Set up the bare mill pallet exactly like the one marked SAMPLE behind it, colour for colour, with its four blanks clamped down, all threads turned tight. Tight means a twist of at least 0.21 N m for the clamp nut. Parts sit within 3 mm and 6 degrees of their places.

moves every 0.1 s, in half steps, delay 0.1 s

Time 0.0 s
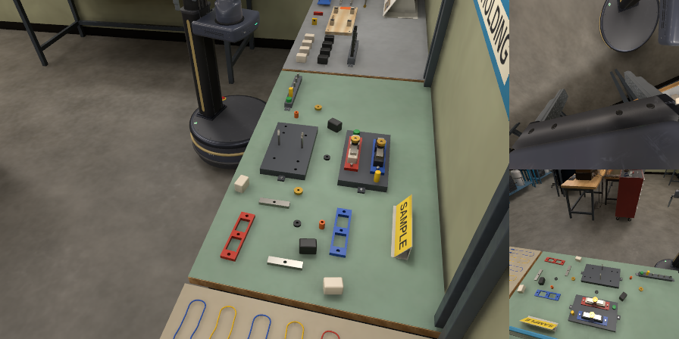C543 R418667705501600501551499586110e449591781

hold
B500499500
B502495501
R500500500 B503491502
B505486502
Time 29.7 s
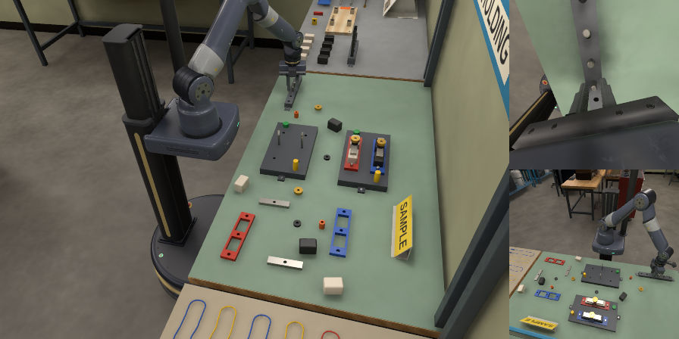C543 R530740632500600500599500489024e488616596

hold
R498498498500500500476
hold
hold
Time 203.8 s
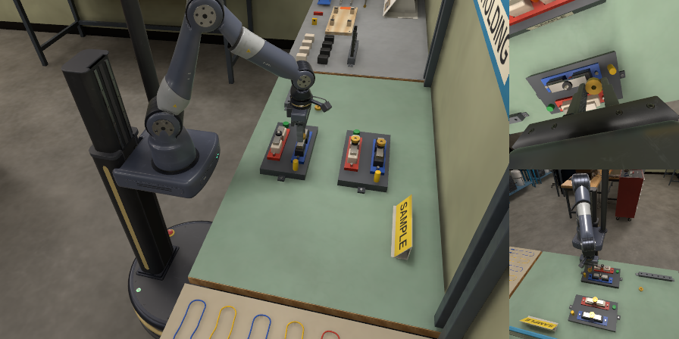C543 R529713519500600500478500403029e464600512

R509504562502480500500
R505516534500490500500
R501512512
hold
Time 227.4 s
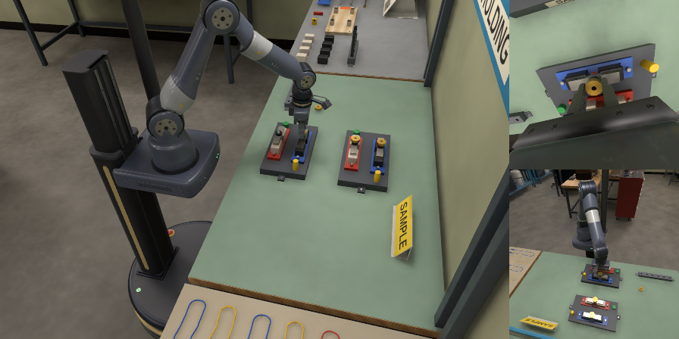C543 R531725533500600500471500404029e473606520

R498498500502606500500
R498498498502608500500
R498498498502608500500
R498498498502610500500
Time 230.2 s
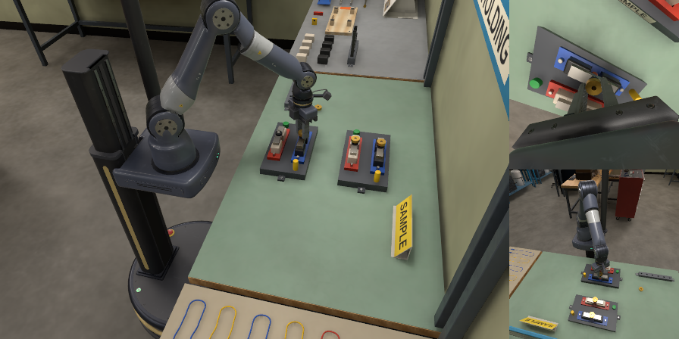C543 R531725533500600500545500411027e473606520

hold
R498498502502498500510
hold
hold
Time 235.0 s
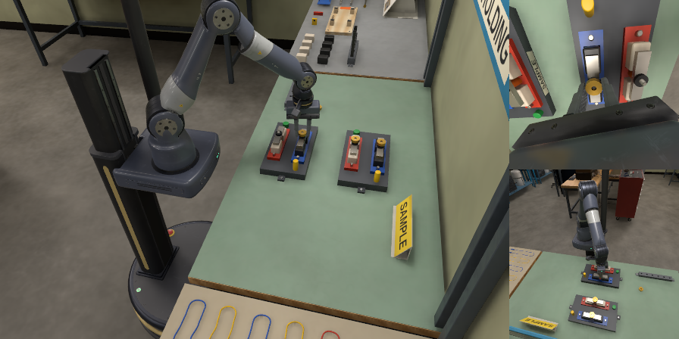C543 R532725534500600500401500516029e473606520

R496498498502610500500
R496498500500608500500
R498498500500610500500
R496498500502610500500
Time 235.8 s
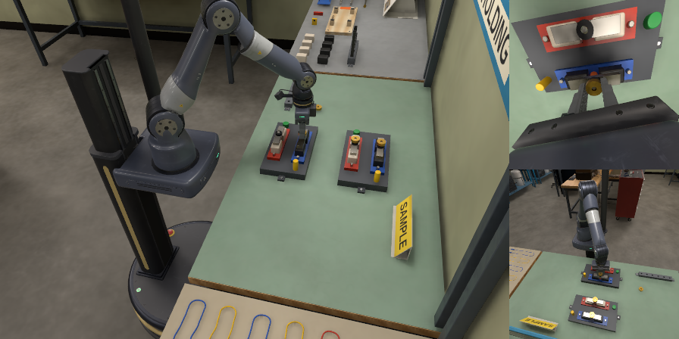C543 R532725533500600500524500597027e473606520

R496498500504610500500
R498498500504610500500
R498498500502612500500
R498498500502606500500
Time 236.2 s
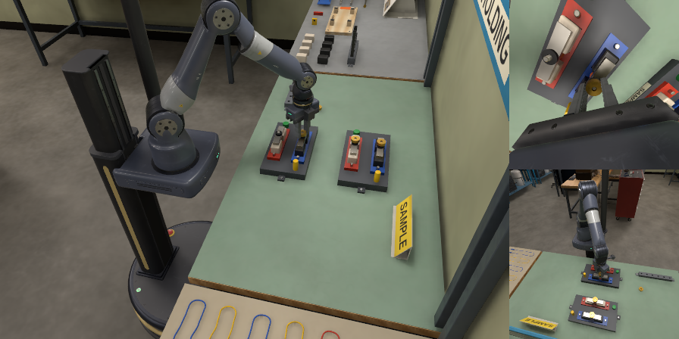C543 R531725534500600500591500541029e473606520

R498498498500568500500
R498498498500526500500
hold
hold
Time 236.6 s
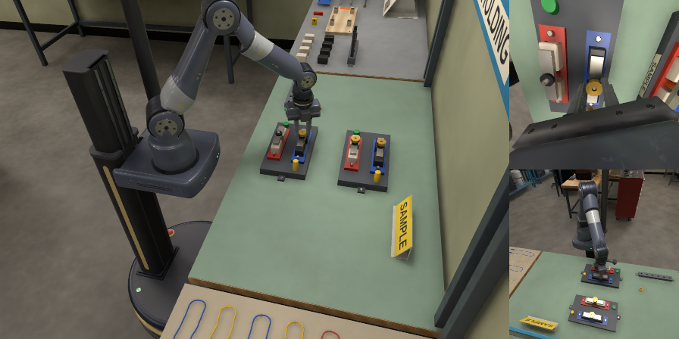C543 R532725534499600500599500511029e473606520

R498498498500530498500
R498498498500554500500
R496498498500538500500
R496498498500514500500
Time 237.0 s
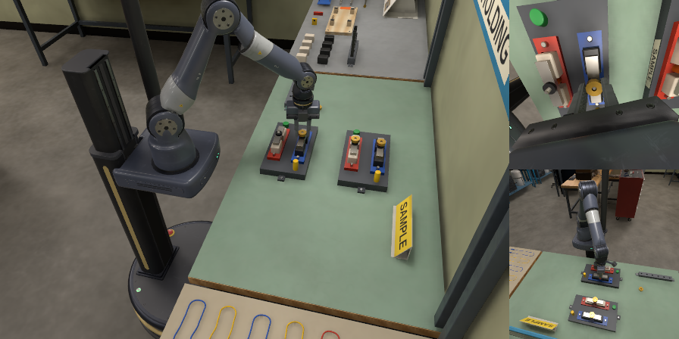C543 R532725534500600500599500487028e473606520

hold
hold
R496498500500500500510
hold
hold
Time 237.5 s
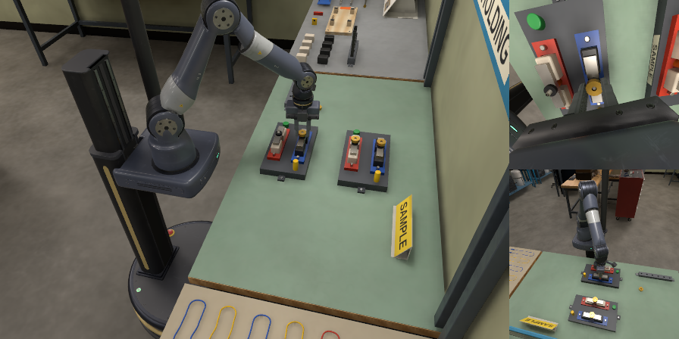C543 R532725533500600500599500485028e473606520

hold
R500496498
R500480498
R500462502500494500500
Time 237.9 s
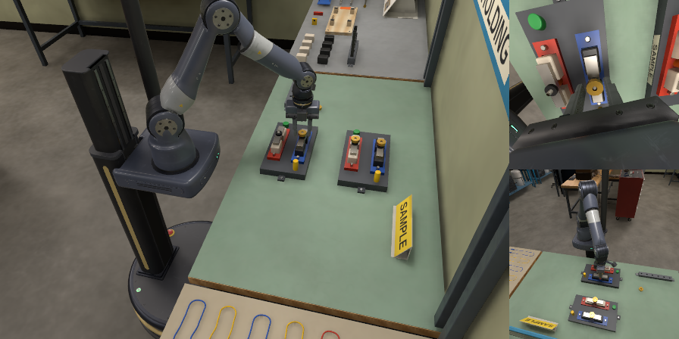C543 R531724534500600500599500485037e473606520

R507454526500468498500
R518458555500440500504
R523470571500426500500
R525486573500426500507
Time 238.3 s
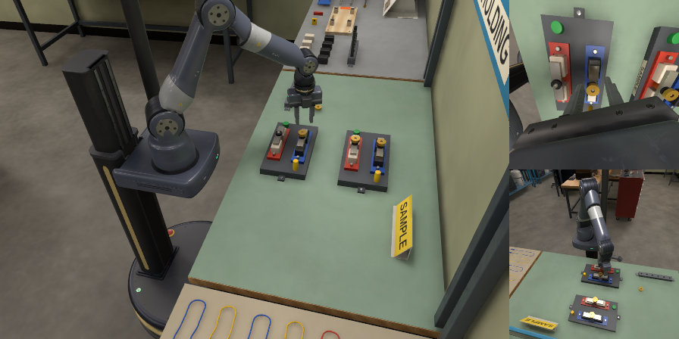C543 R534715542500600500599500515041e470604522

R525494575500422500500
R523500571500422500500
R523506569500422500500
R521508565500424500500
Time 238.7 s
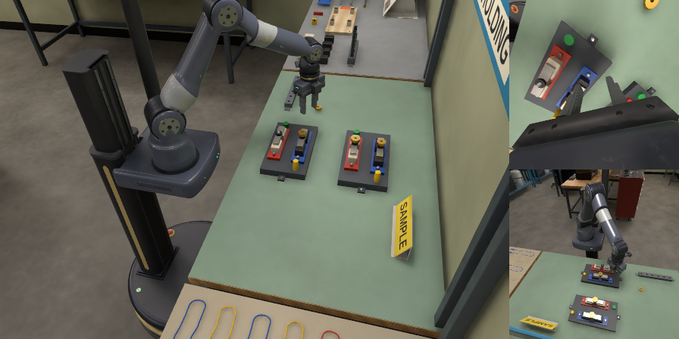C543 R540715558500600500573500568046e474608529

R519508563500426498500
R521510563500422498500
R521514563500422500500
R521516563500424500500
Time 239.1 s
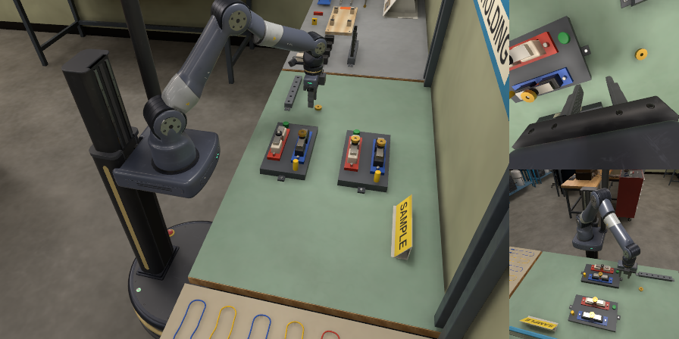C543 R545717572500600500524500597046e478615537

R521518565500424500500
R521520565500424500500
R521526565500422500500
R523532567502422498500
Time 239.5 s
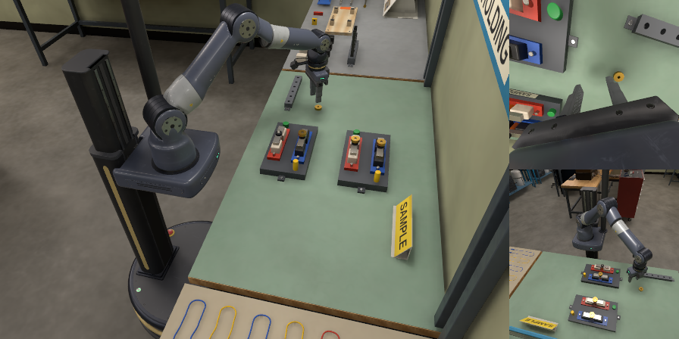C543 R550722587500600500466500594046e484625546

R523542567502426498500
R519548561500434500500
R512546543500454500500
R505536520500476498500
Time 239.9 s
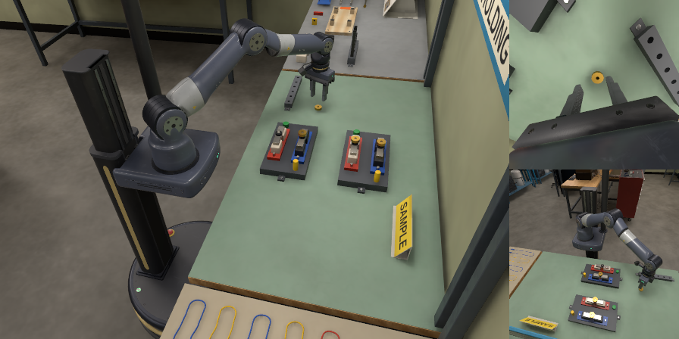C543 R554732601499600500424500564046e489640555

R502518506
hold
hold
hold
hold
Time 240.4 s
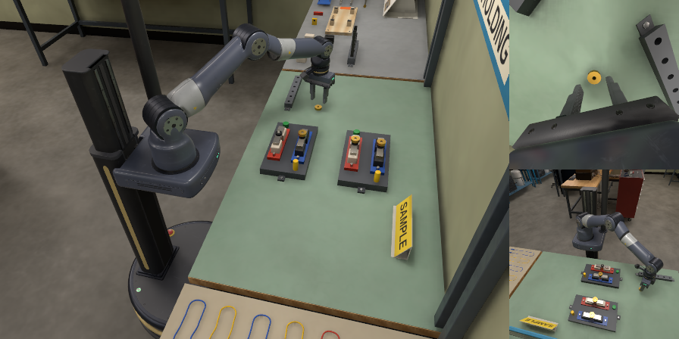C543 R555736603500600500420500560046e490645557

R498514498
R496530498
R496538498
R498536498
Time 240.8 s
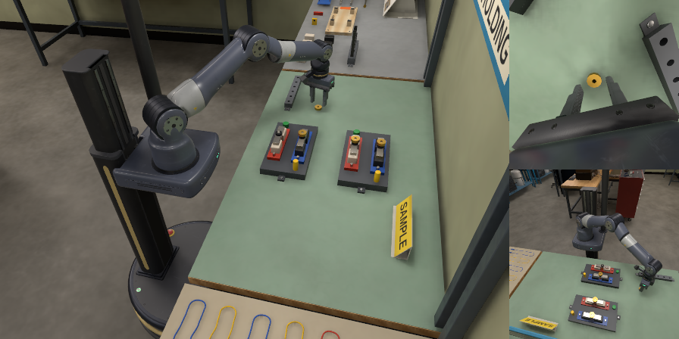C543 R555740603500600500420500560046e491647557

R498526498
R498514500
R498506500
hold
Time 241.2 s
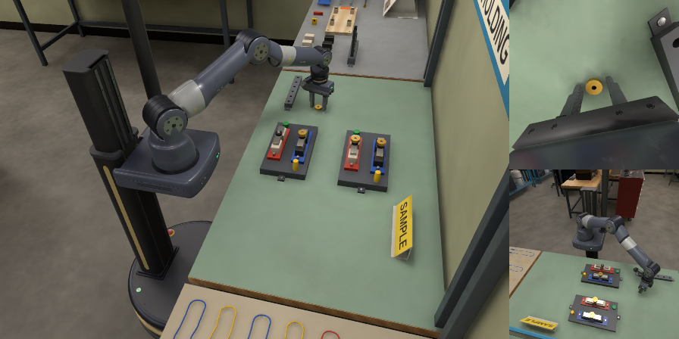C543 R555746603500600500420500560046e492650558

R498498498
R498498498500500500473
hold
hold
hold
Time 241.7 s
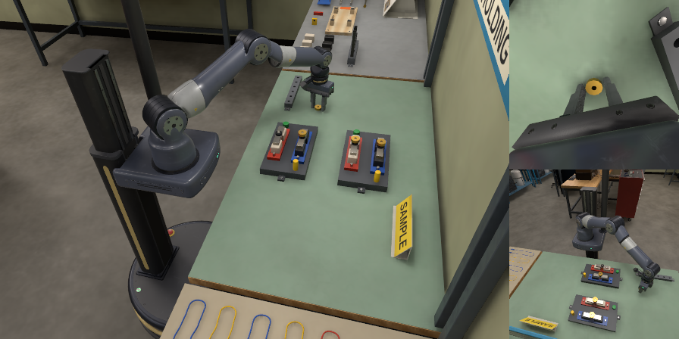C543 R555746603500600500420500560032e492650558

hold
hold
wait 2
R494480492500490500500
R487458483500476500500
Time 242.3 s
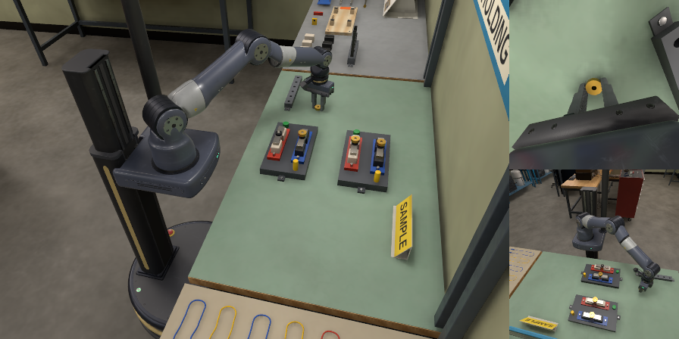C543 R555746603500600500420500560027e492650558

R473440465500458500500
R462434448500442500500
R455436438500434500500
R451440432498428500500
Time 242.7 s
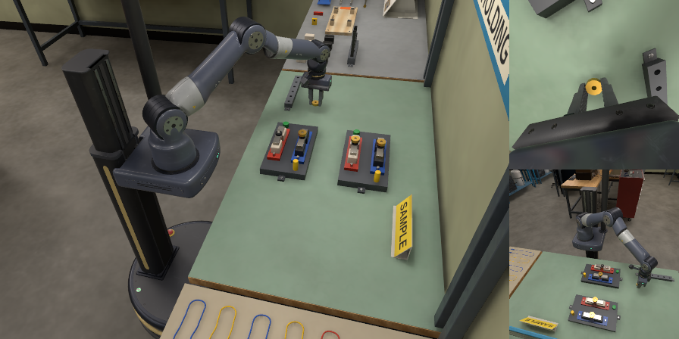C543 R550735596500600500406500533027e488636553

R453448434498426500500
R455456436498426500500
R453460434498426500500
R453462434498428500500
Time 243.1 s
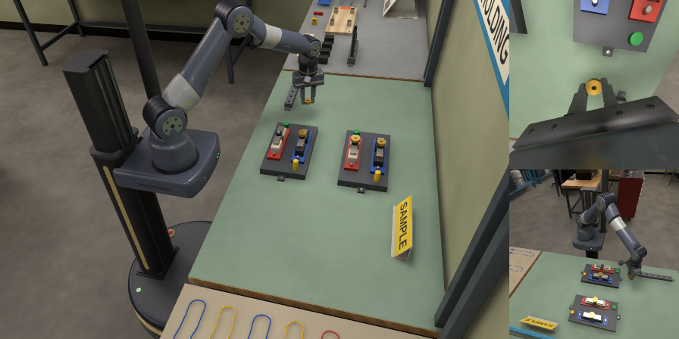C543 R540723581501600500402501478027e479618543

R453464434498426502500
R453466434498426502500
R451468432500428500500
R449470430500426500500
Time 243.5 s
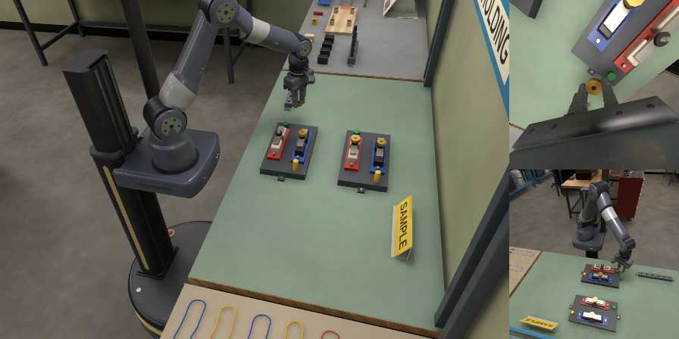C543 R530716567500600500429500430027e469607534

R445474424498426500500
R441478419498428500500
R445490422498436500500
R449504428498444500500
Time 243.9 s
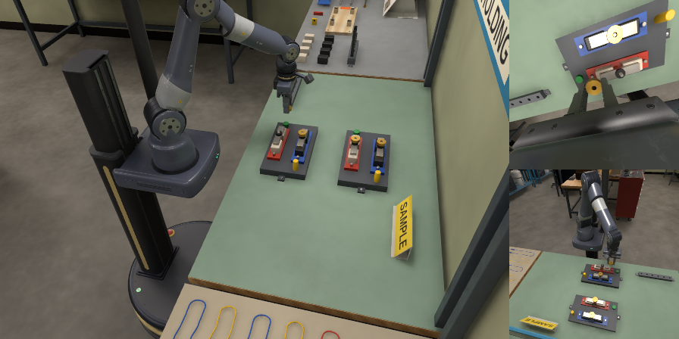C543 R518710550500600501477501403027e457598524

R466516451498464500500
R483522475500484500500
R492516492500494502500
hold
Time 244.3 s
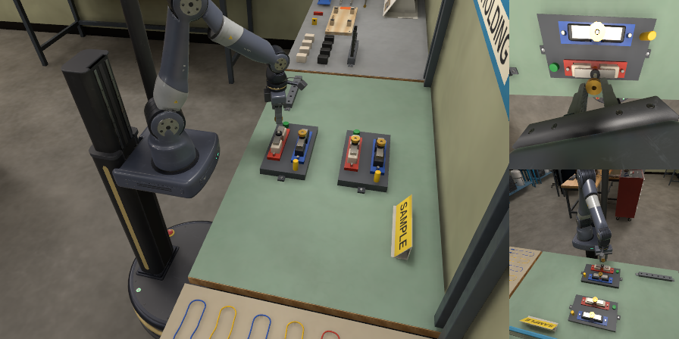C543 R511713540500600500505500400027e453595519

hold
hold
R500500498
hold
hold
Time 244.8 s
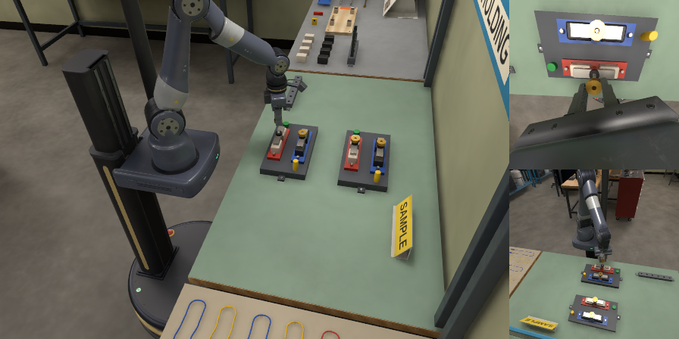C543 R511714539500600500506500400027e453596519

hold
R498512498
R500524498
R500528498
R498524498
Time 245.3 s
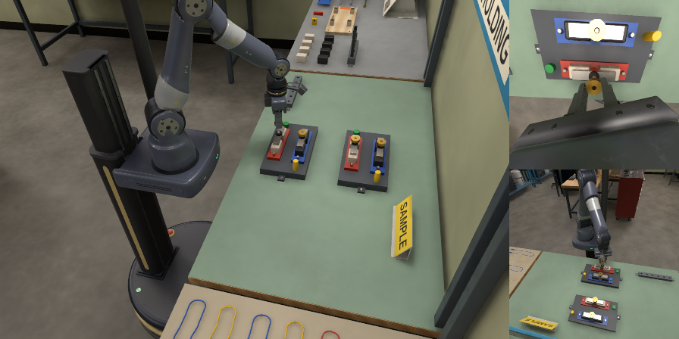C543 R511717539500600500506500400027e455596520

R498518498500500500500
R500512498
R500508498
R498508500
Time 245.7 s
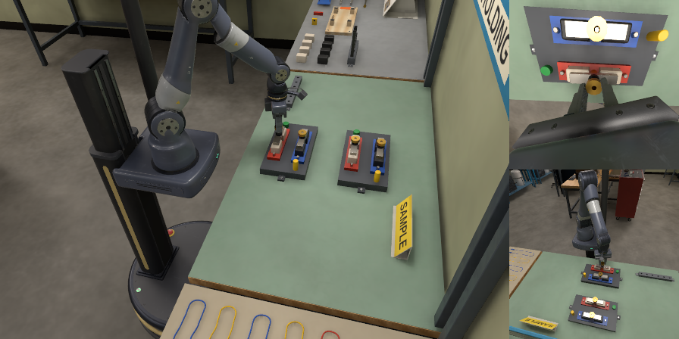C543 R511721539499600500506500400027e459598521

R498508500
R498508498500508500500
R498506498500546500500
R498502500500586500500
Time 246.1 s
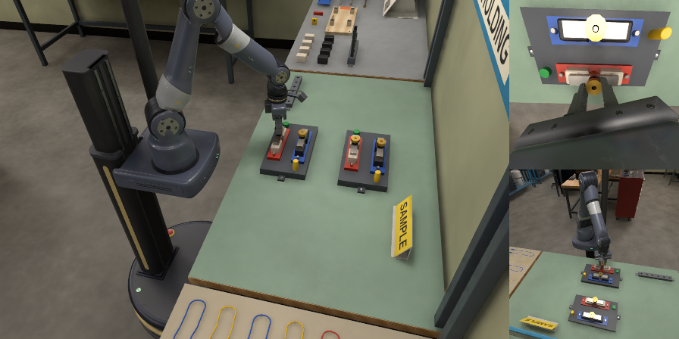C543 R511723539499600500499500400027e460599521

R498502500500606500500
R498502500500610500500
R500502500500608500500
R500502500500610500500
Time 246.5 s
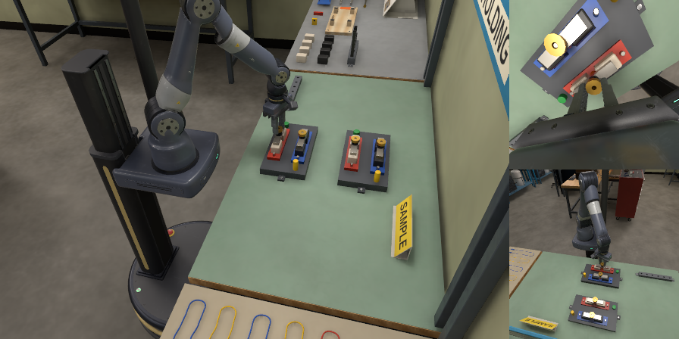C543 R511723539499600500429499429027e460599522

R500502500500610500500
R500502500500610500500
R500502498500608500500
R500502498500608500500
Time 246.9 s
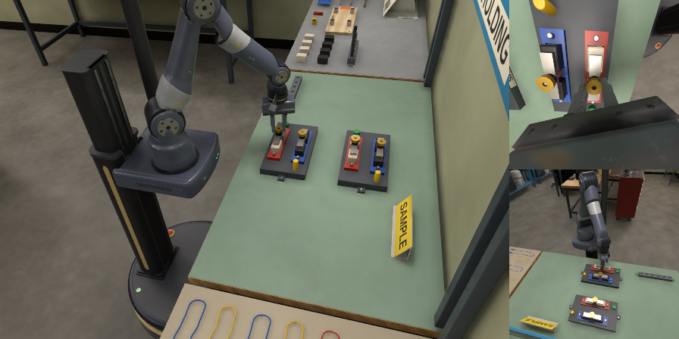C543 R511723539499600500400499503027e460599522

R500502498500610500500
R500502498500610500500
R500502498500612500500
R500502498500610498500
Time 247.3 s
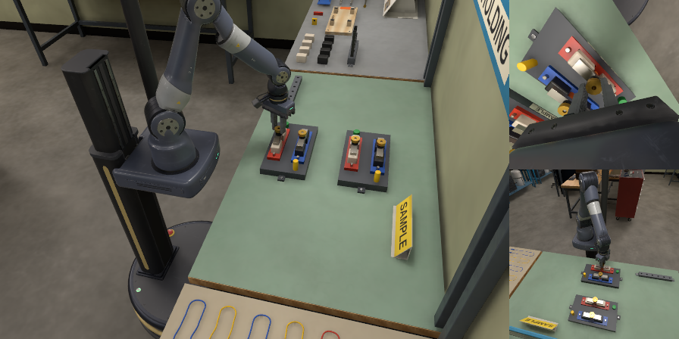C543 R511723539499600500435499576027e461599522

R500502498500610498500
R500502498500608500500
R500502498500608500500
R498502498500610500500
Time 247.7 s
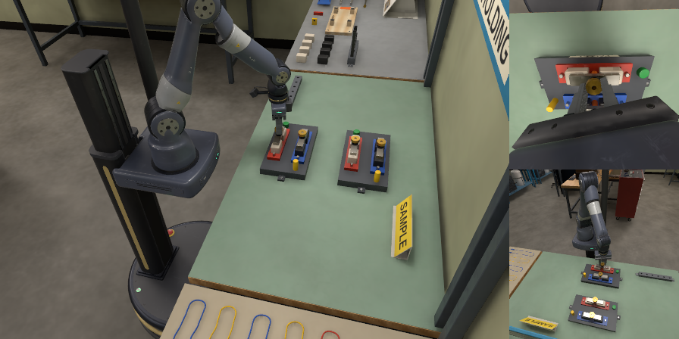C543 R511723539499600500511500599027e461599522

R498502498500608500500
R498502498500610500500
R498502498500610500500
R498502498500610500500
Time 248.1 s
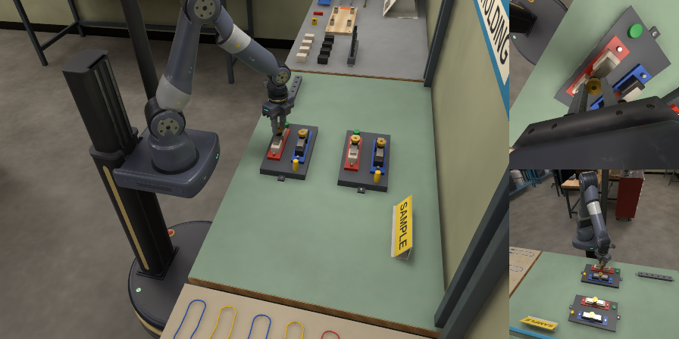C543 R511723539499600500580501560027e461599521

R498502498500612500500
R498502498500610500500
R498502498500610500500
R498502498500610500500
